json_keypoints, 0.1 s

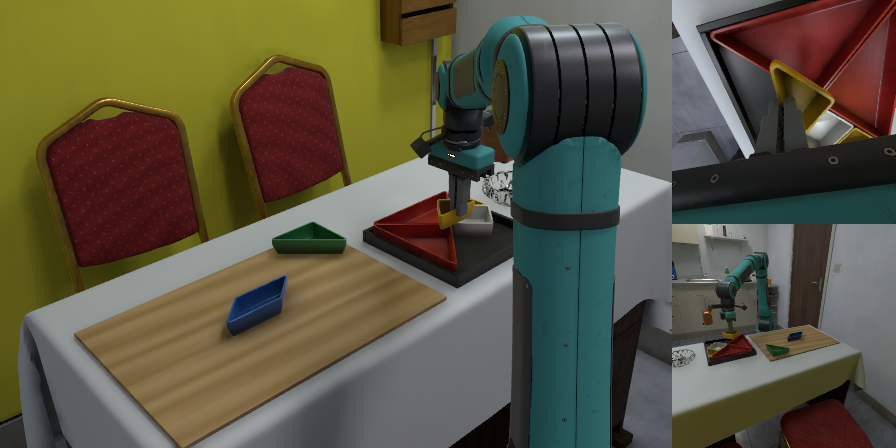R 616 -385 95, 0 0 -100, 100 9 0, 4. Camera -222 442 672, 74 -50 -46, -57 -82 -4
{"arm": {"points": [615.6, -385.8, 215.0, 604.0, -386.4, 95.0, 627.4, -384.2, 95.0]}}

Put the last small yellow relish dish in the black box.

{"arm": {"points": [602.8, -413.9, 203.3, 592.7, -415.3, 83.3, 612.6, -413.5, 83.3]}}
